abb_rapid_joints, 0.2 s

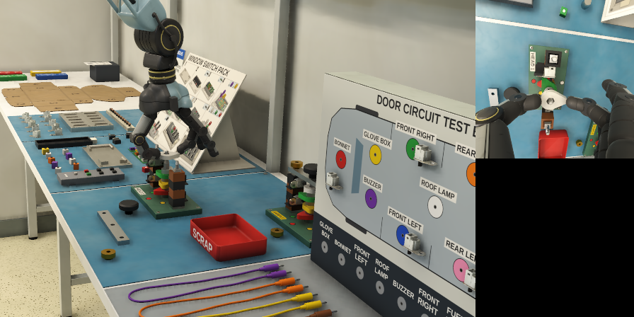R joints -3 24 7 115 -4 35 18, 663 95 117, 12 3 -99, 99 -9 12, 41, tips 0 -35 158, 30 95 176, 0 30 161, -30 99 175. Torso joints 449. Base. Camera -37 -1268 564, 52 80 -28, 84 -54 4
MoveAbsJ [-3.3,23.6,6.7,114.9,-4.1,34.7,17.6], vmax, fine, tool0;
g_MoveTo 41.1;
Set_thumb [0.0,-34.7,158.3];
Set_index [30.3,95.4,175.6];
Set_middle [0.0,29.6,160.7];
Set_ring [-30.3,98.7,175.2];
Set_torso [449.1];
Set_base [0.0,0.0,0.0];

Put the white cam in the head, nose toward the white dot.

MoveAbsJ [-3.4,24.4,6.5,115.3,-4.3,33.4,17.8], vmax, fine, tool0;
g_MoveTo 26.4;
Set_thumb [0.0,-20.8,153.2];
Set_index [30.3,95.4,175.5];
Set_middle [0.0,5.7,147.7];
Set_ring [-30.3,98.6,175.2];
